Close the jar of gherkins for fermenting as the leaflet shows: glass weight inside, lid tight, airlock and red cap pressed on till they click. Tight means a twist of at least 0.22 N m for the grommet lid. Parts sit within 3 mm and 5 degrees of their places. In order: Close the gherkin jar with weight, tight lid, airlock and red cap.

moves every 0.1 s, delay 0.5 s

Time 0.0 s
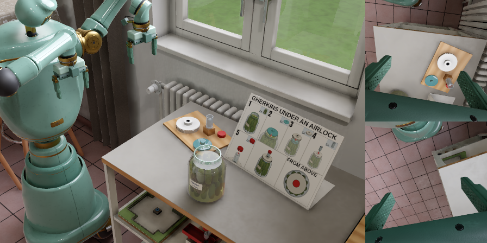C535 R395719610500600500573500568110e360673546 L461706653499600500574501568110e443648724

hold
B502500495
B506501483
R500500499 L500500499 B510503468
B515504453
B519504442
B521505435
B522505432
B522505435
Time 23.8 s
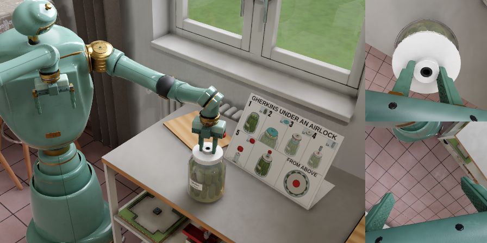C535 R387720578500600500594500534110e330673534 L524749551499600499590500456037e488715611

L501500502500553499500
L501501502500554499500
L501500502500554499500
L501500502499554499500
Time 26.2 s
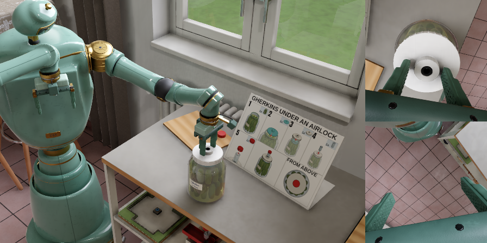C535 R387720579500600500594500534110e330673534 L524748552500600500443500418052e486716609

L500500501500448500500
L500500501499448500500
L499500500499448500500
L499500500500449501460
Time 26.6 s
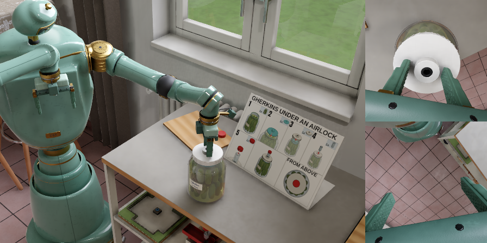C535 R387720579500600500594500534110e330673534 L524748552500600500519500402052e488715611

L500499501500464501460
L500499501500485500460
L500499501500497500490
L500500501500500500490
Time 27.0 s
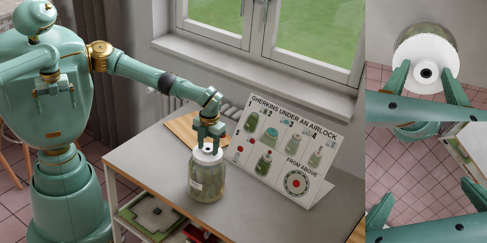C535 R387720579500600500594500534110e330673534 L524749552501600500589499454052e490712613

L500501501500501500490
hold
L500501501500500500500
hold
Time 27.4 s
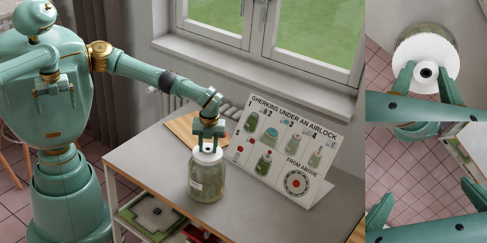C535 R387719579500600500594500534110e330673534 L524749552500600500599500485039e490711614

hold
L500502501500506500500
L500503501500524500500
L500504501500541500500
L500505501500547500500
L500505501500548500500
L499505501500548500500
L499505501500549499500
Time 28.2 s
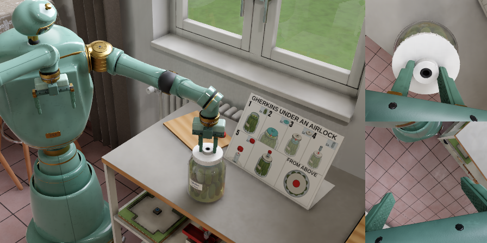C535 R387719579500600500594500534110e330673534 L524749552500600500597500477039e490712613

L499505501500549499500
L499505502501548500500
L499505502501548500500
L499505502501548500500
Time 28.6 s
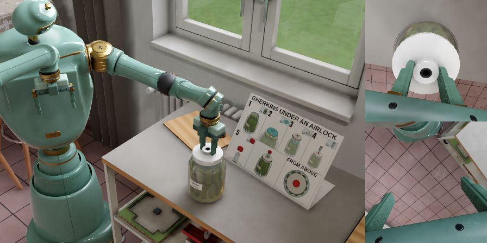C535 R387720579500600500594500534110e330673534 L524749552500600500559500419039e489713612

L499506502501548500500
L499505502502545500500
L499505503502534500500
L499506503501525500500
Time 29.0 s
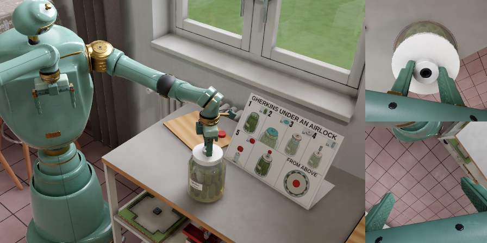C535 R387720579500600500594500534110e330673534 L524749552500600499491499400039e488715612

L499506503501521500500
L499506503501520500500
L499505503502520500500
L499506503502521500500
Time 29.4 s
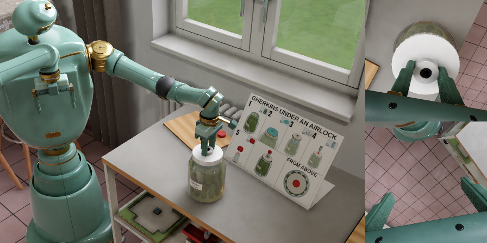C535 R387720579500600500594500534110e330673534 L524749551500600499435499424039e487716610

L500506503501521500500
L500505503501519500500
L500505503501514500500
L500506503501510500500
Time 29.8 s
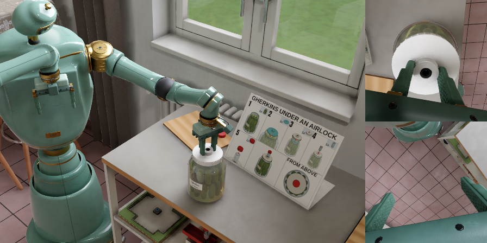C535 R387720579500600500594500534110e330673534 L524749551500600499412499453039e487717610

L500506503501509500500
L500500501500498500500
hold
hold
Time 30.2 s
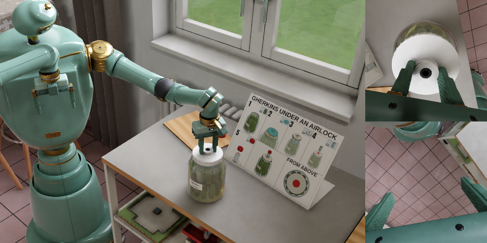C535 R387720579500600500594500534110e330673534 L524749551500600499402500478039e486717609

L501500501500499500500
hold
L500501501500502500500
L500503500500507500500
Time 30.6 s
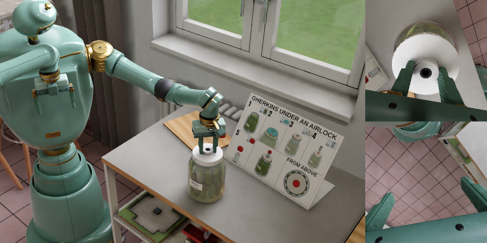C535 R387720579500600500594500534110e330673534 L524749551500600499402499481039e487717610

L500504500500510500500
L501504500500507500500
hold
hold
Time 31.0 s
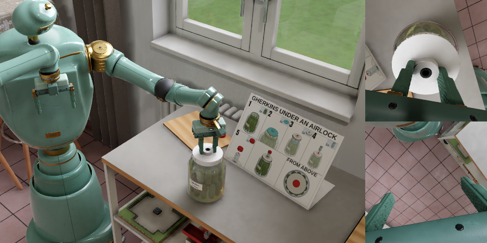C535 R387719579500600500594500534110e330673534 L524749551500600499402499481038e486717609

L500502501
L500501501500503500518
hold
L500500500
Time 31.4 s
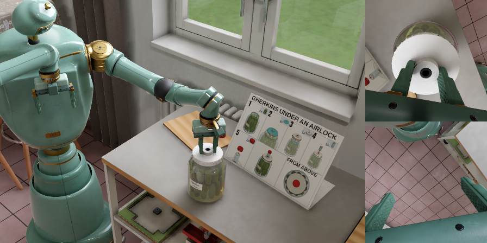C535 R387719579500600500594500534110e330673534 L524750551499600499401499488039e486717609

hold
L500498500
L500489501500500499500
L500480505500499499500e507486507
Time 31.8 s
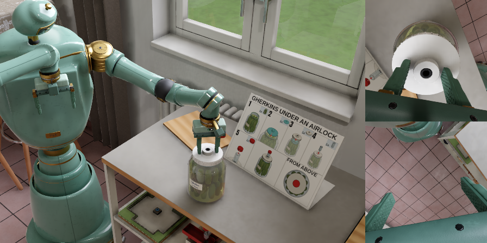C535 R387720579500600500594500534110e330673534 L524750552499600499401499490056e486718609

L501481518500494500500e515484525
L502488533500489501500e519487543
L502495544500487501500e518491554
L502499550500485501500
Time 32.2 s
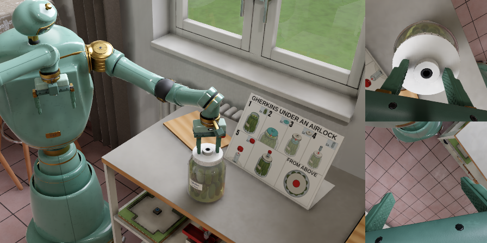C535 R387719579500600500594500534110e330673534 L524749551499600499400499491056e486717609

L502501551500484501500
L503503551500484501500
L503505551501484501500
L503506551501484501500
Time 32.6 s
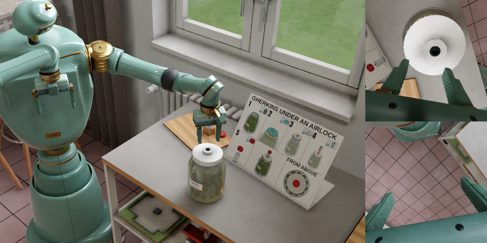C535 R387719579500600500594500534110e330673534 L525742561501600499402500480056e492712619

L503507551500484501500
L503507550500484500500
L503509550500485500500
L503511549500485500500
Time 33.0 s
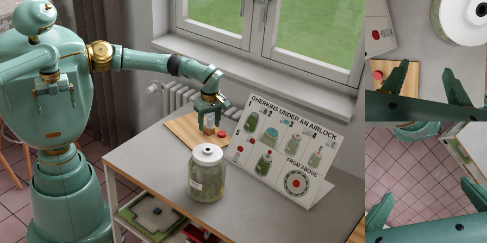C535 R387719579500600500594500534110e330673534 L527744583501600499410500457056e497708644

L504512549500484501500
L503514549500484501500
L503517547500485500500
L503521545500485500500
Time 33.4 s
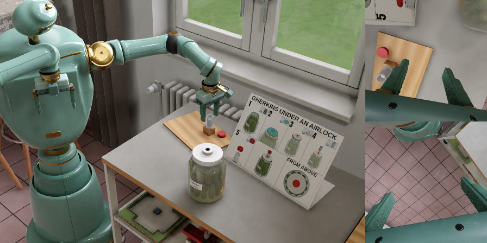C535 R387719579500600500594500534110e330673534 L529748608501600500424500435056e492688671

L503526541500485500500
L502529535501487500500
L501525522501492500500
L500519510
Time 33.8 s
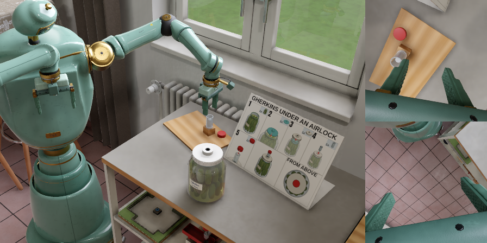C535 R387719579500600500594500534110e330673534 L531755629500600500442500418056e485677681

L500510503
L500503501
hold
hold
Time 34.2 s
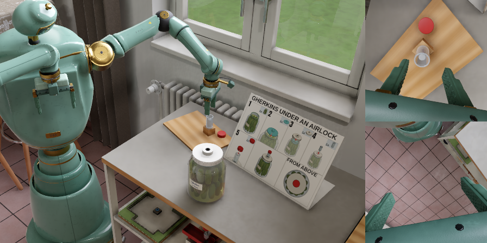C535 R387719579500600500594500534110e330673534 L532767644500600500458500409056e483677684

L499505499
L499511498
L500516498
L500518499
L500518501
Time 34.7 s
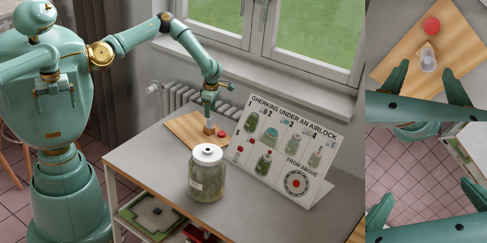C535 R387719579500600500594500534110e330673534 L532770645500600501458500409056e483678684

L500516500
L500513500
L500509500
L500504500
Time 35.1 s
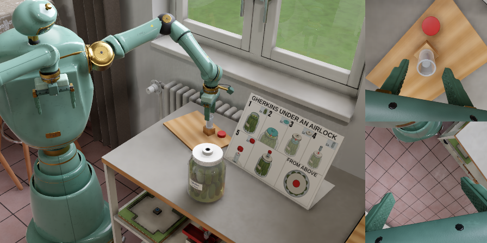C535 R387719579500600500594500534110e330673534 L532775644500600501458500409056e485681682

hold
hold
L499500501500500500460
L499500500500500500460
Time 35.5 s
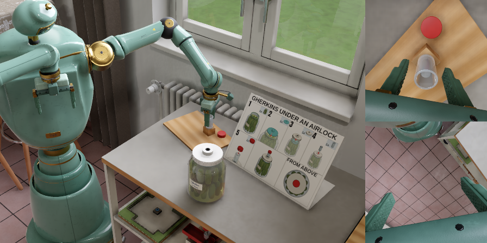C535 R387719579500600500594500534110e330673534 L532782644500600501458500409056e487684680

L500499500500500500460
L500499500500500500469
L500497500
L499488500
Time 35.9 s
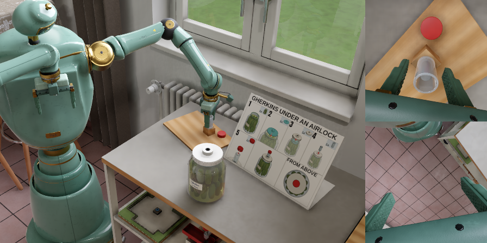C535 R387719579500600500594500534110e330673534 L532783644500600501458501409056e487684680

L499477501
L499471500
L499468498
L499465490
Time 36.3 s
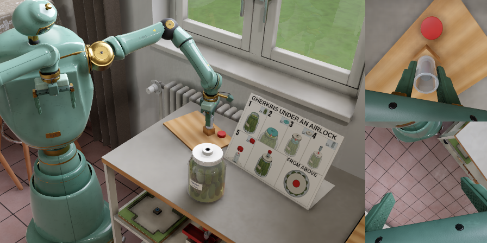C535 R387719579500600500594500534110e330673534 L532782644500600501458501409031e487683680

L498463479
L498464469e502498496
L497468462
L497473457
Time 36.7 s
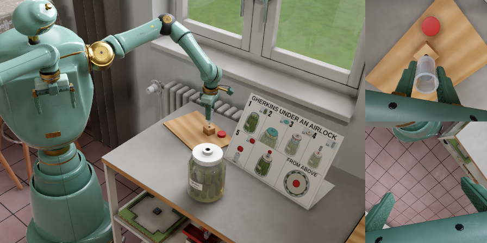C535 R387719579500600500594500534110e330673534 L532770643500600501458501409031e484678683

L496477455
L496479453499500500500
L496480452
L496482452
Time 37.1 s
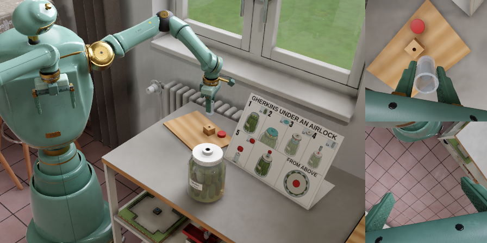C535 R387719579500600500594500534110e330673534 L531755631500600501458501409031e484676682

L496484453500500500500
L497487454e515566449
L498488453e508545443
L497485448e505517440
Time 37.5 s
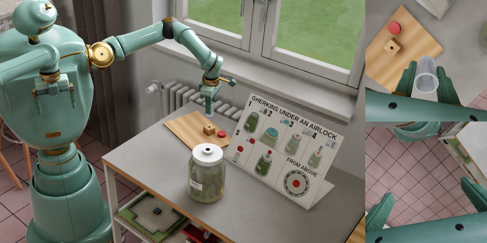C535 R387719579500600500594500534110e330673534 L529745611500600500458500409031e491683672

L495486448e501500447
L495488449e498492451
L496490449e495487451
L496493450499500500500e492485452
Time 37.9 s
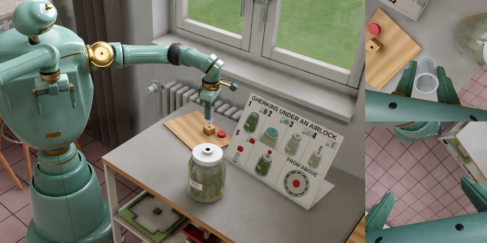C535 R387719579500600500594500534110e330673534 L528739591499600500459500409031e497706652

L496495453e488488454
L497500465
L498505478
L500504490
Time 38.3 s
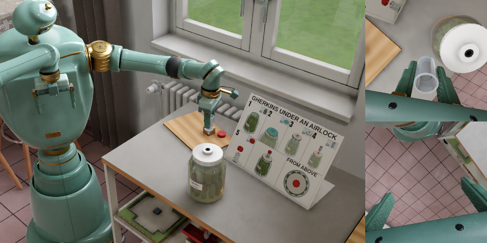C535 R387719579500600500594500534110e330673534 L526734568500600501458501409031e496704628

hold
hold
hold
L499502500
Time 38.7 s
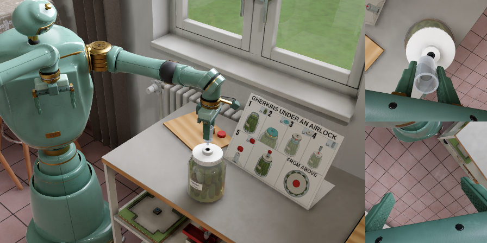C535 R387720579500600500594500534110e330673534 L524734552499600500458500409031e491701613

L499505501
L499507501
L499506500
L500503500
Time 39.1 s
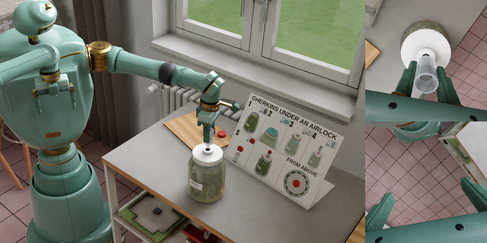C535 R387719579500600500594500534110e330673534 L524734551500600500458500409031e490701612

hold
hold
hold
L499501501
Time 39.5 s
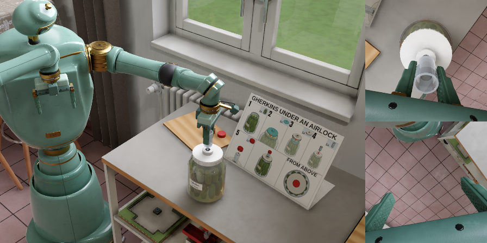C535 R387720579500600500594500534110e330673534 L524737551500600500458500409031e491702613

L499503501
L500504500
L500505500
L499505500
L499505501
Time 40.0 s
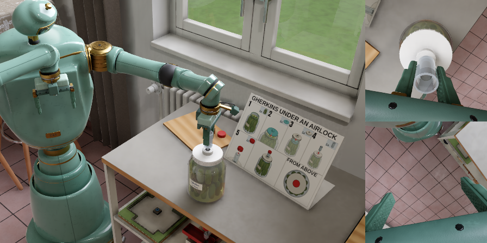C535 R387719579500600500594500534110e330673534 L524738552500600500458500409031e491703613

L500505501
L500505500
L500505500
L500507500
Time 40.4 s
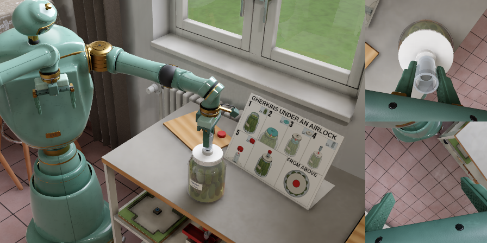C535 R387720579500600500594500534110e330673534 L524740551500600500458500409031e491704613

L500510500
L500512500
L501501500500500500500
L500501500
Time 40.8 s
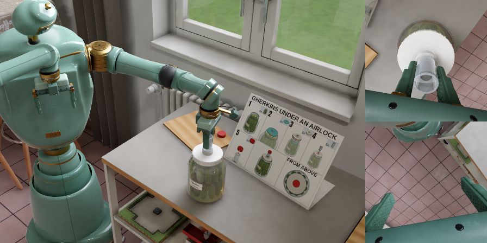C535 R387719579500600500594500534110e330673534 L524741552500600500458500409031e491705613

hold
hold
hold
hold
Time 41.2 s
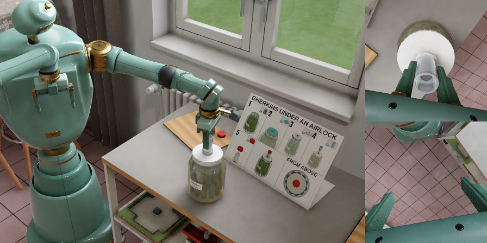C535 R387720579500600500594500534110e330673534 L524742551500600500458500409031e491705613

L499499500
hold
L499498500
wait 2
L500498500500500500525
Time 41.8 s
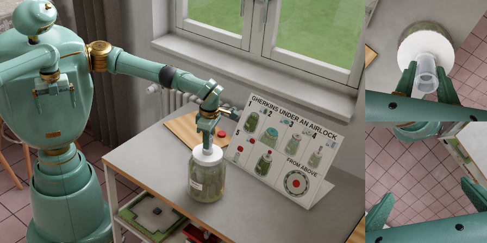C535 R387719579500600500594500534110e330673534 L524742551500600500458500409031e491705614

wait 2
L499500501
L499493501
L500481501
L499473503500496500500
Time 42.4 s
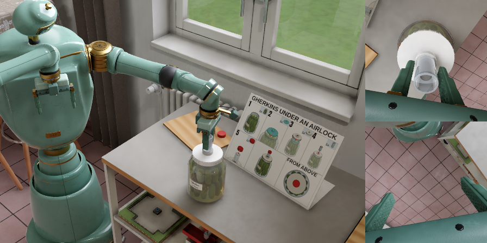C535 R387719579500600500594500534110e330673534 L524741551500600500458500409056e491705613

L497473509500489500500
L495476522500482500500
L492480540500475501500
L489484554500471501500
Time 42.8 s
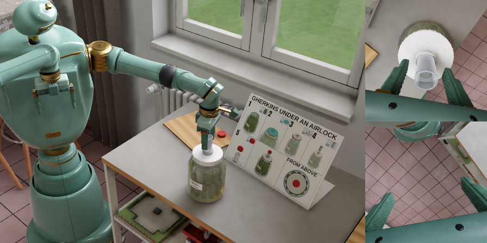C535 R387720579500600500594500534110e330673534 L524737551500600500458500409056e491703613

L488489560500469501500
L490493560500469502500
L494495558501469502500
L499498556501469502503
